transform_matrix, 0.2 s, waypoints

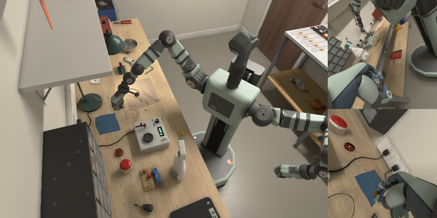R 480 -466 116, 0 -1 -100, 97 -26 0, 7, tips 13 27 104, 20 46 105, 5 46 106, -8 36 47. L 250 430 114, -1 0 -100, -34 94 0, 6, tips 14 -26 90, 15 -53 92, 5 -36 63, -9 -34 56. Base. Camera 924 238 1115, -48 -39 -79, -65 76 2
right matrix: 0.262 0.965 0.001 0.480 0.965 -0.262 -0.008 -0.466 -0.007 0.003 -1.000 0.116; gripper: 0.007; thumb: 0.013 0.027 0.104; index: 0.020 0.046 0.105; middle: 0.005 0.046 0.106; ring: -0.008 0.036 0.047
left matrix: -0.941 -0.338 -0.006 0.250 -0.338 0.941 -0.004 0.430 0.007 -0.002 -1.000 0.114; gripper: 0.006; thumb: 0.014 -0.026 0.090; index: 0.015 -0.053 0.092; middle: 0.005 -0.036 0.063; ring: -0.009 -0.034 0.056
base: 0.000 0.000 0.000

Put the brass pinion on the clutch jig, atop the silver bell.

right matrix: 0.395 0.919 -0.001 0.454 0.918 -0.395 -0.007 -0.510 -0.007 0.002 -1.000 0.112; gripper: 0.000; thumb: 0.014 0.035 0.102; index: 0.019 0.041 0.105; middle: 0.004 0.042 0.104; ring: -0.008 0.035 0.047
left matrix: -0.941 -0.338 -0.006 0.249 -0.338 0.941 -0.005 0.430 0.007 -0.003 -1.000 0.115; index: 0.014 -0.053 0.092; middle: 0.005 -0.036 0.062
